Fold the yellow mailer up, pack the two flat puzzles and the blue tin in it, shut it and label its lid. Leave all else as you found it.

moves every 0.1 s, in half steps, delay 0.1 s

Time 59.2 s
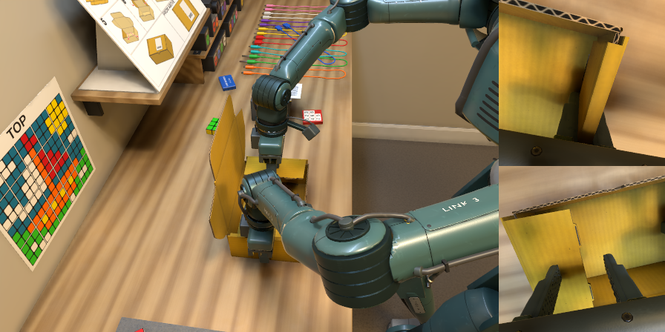C544 R508672421499600494485494401053e556601481 L499692380498600500483500401009e527603318

hold
R497514498508502506486
R496526492517502511472
R496532495519500512500
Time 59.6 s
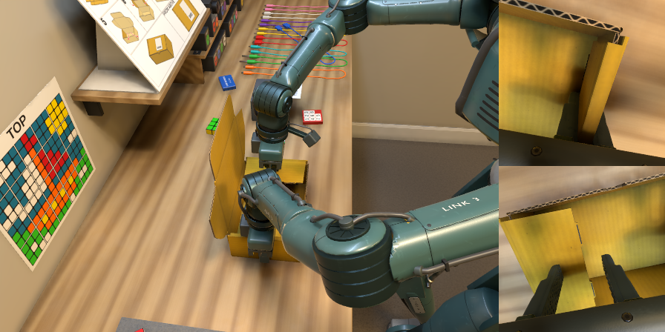C544 R508674420497600501484501401045e554602478 L499692380498600500483500401009e527603319

R495538506516500515474
R496542512513500515500e497506490
R498542516513500515486
R500538520512498514500
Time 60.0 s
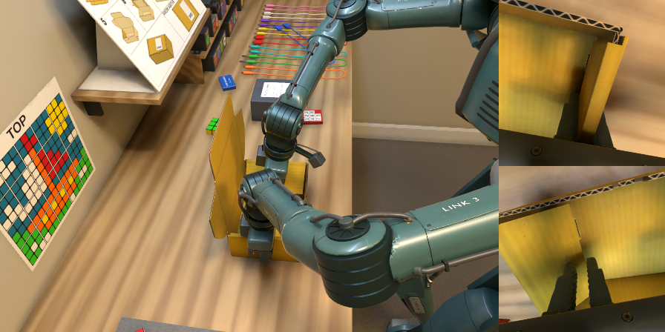C544 R507682422486598514484512402010e553603474 L499692380498600500483500401009e527603319

R499536524510500510500
R501534526505500506500
R500534523503500502500
R501532516
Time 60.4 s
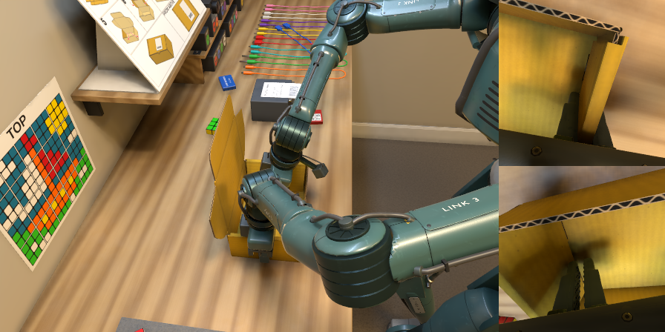C544 R507690426479596520483517403007e553606474 L499692380498600500483500401009e527603319

R502532514
R503528520
R505522526501500498511
R505520529502500501500
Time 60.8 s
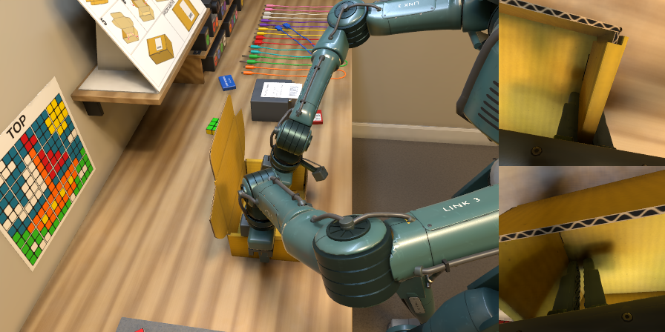C544 R507692426478596519484516403007e554607474 L500692380498600501484500401009e527603319

R505518529504502505519
R503518525502500514500
R501520518500498520500
R499520517499498522500e511506519
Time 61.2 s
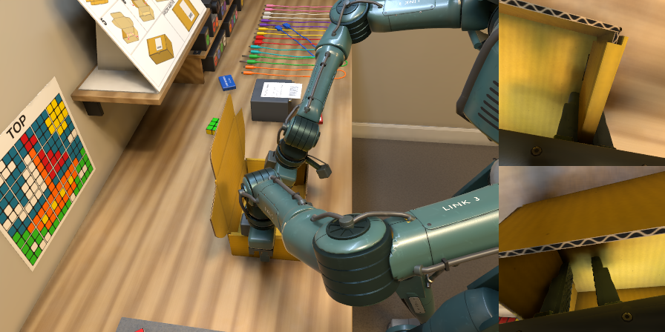C544 R507691429469593517484513402025e556607478 L500692381499600501484500401009e527603319

R497520518499500524500
R490518520501500528500
R481518521501500531500
R480528523502500527500
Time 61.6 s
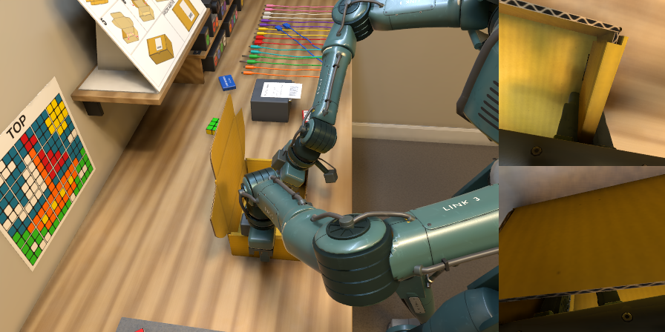C544 R506690428451586515484508402025e558608482 L500692381499600501484500401009e527603319

R480542523499500517500
R483546522499502512500
R485542519
R496506502498500499500 L496504502500500500500
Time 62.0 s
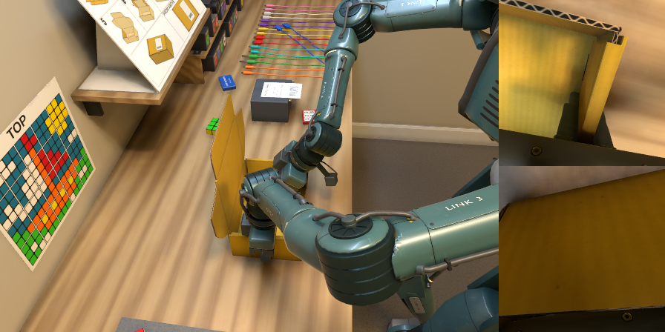C544 R505690429446582517484510402025e558609481 L500692380499600500484500401009e527603320

R494506501498500499500
L497504500501500498500
hold
hold
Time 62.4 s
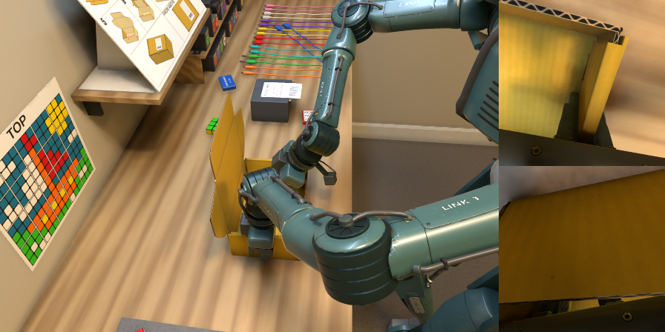C544 R505690429448584518484511402027e557609481 L500692381499600500484500401009e527603320

R498502499491502498500
R500494497487504490500
R500486497488502483500
R502480497490500480500
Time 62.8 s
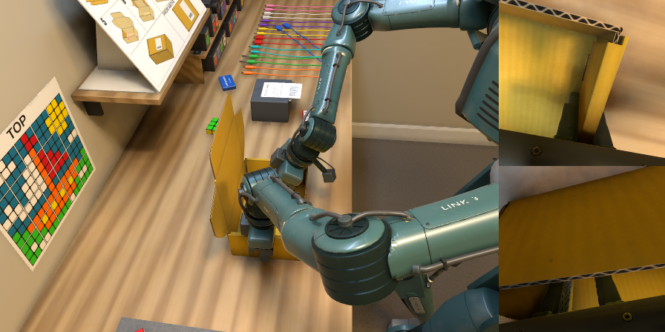C544 R505689428453587514483507402027e558608482 L500692381499600500484500401009e527603319

R504478495490500477500e496474505
R504478495491500476500
R504480498493498477500
R504482498493498477500
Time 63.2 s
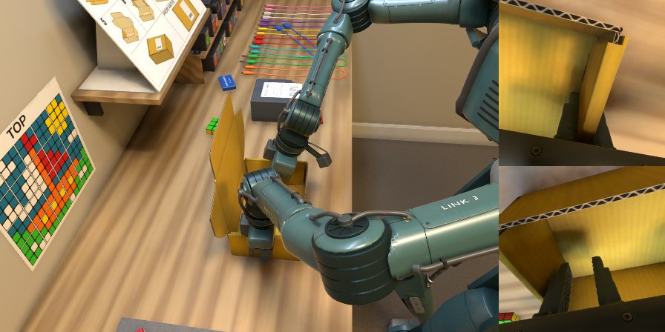C544 R506684427469595508484503401027e557603483 L500692381499600500484500401009e527603319

R501488498497500485500
hold
hold
hold
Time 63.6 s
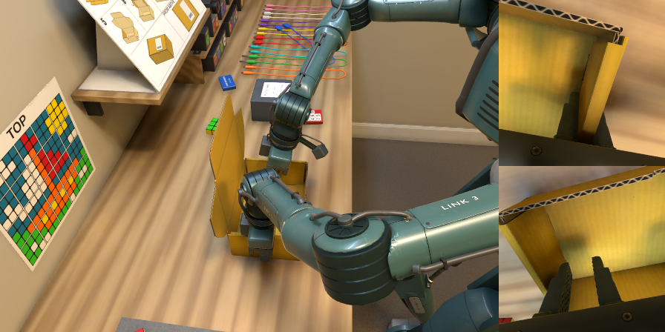C544 R507682427478597506485502401027e557602483 L500692381499600500484500401009e527603319

R502522507510500500500
R505542514520502500486 L500506500
R503548510518502499500 L500512500
R499542504514502498500 L500516500
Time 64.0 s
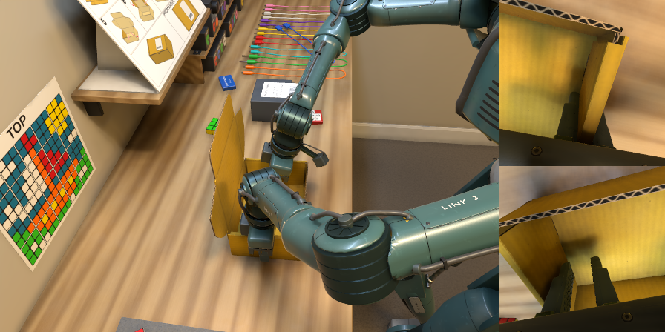C544 R507687429478596515484511402019e556604480 L500692381499600500484500401009e527603319

R498534503508500499500 L500518500
R498526503e497506490
R500520510
R501518516501500498515
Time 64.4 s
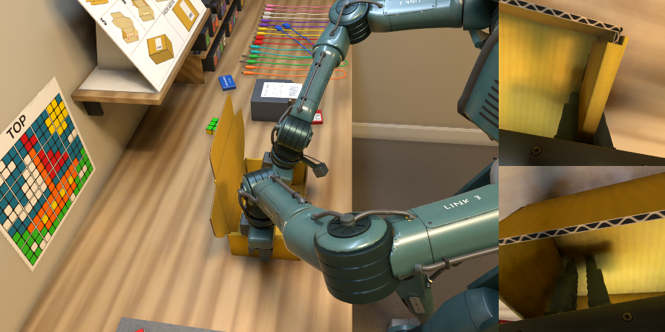C544 R507691429478596519484516403012e554606476 L500692381499600500484500401009e527603320

R501518518503500500500
R501518516502500501500
R500520507
hold
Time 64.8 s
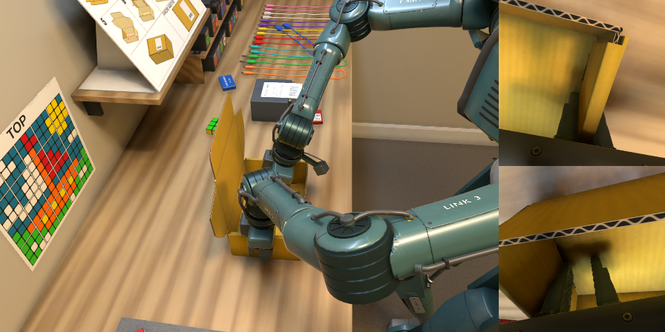C544 R507691430477595519484516403024e555606478 L500692381499600500484500401009e527603320

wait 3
R498520509503500512500
R497520508503500525500
R496520509502498527500
R494520511499498524500
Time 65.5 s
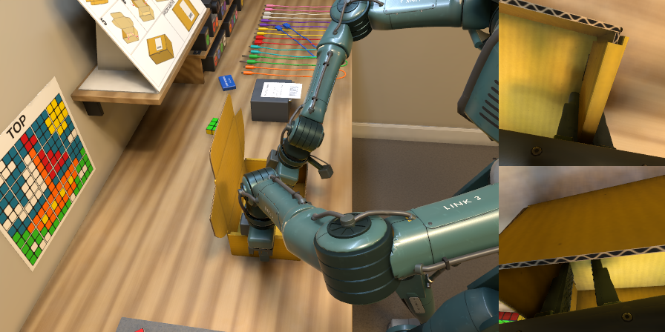C544 R507691430468592520483515403024e556606479 L500692381499600500484500401009e527603320

R489518511498498529500
R480518513497498530500
R479526514496500525500e510518507
R479534517495500516500e508518503
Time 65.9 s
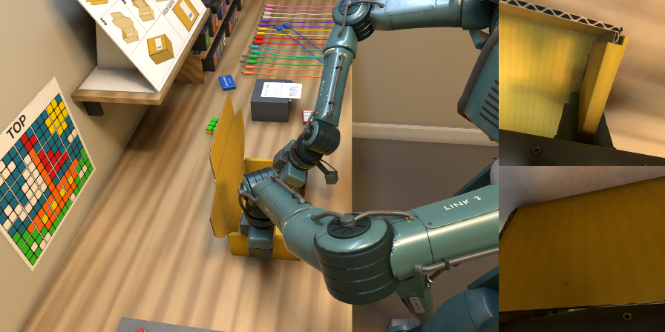C544 R506690430448584517484510402026e558608482 L500692381499600500484500401009e527603320

Re509522504
hold
R485538516
hold
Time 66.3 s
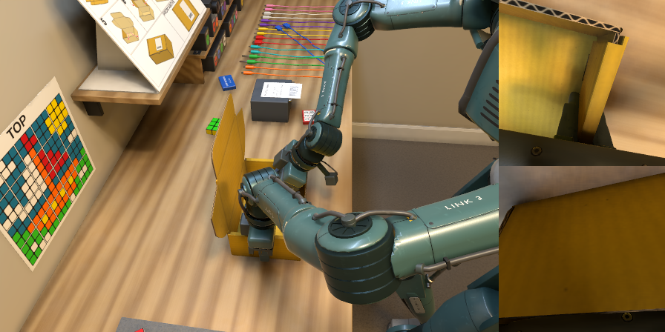C544 R506690430446582518483511402027e557608481 L500692381499600500484500401009e527603320

R485534513
R491518506493500500500
R496500495490500490500
R499486492487500485500
R500476493487498480500
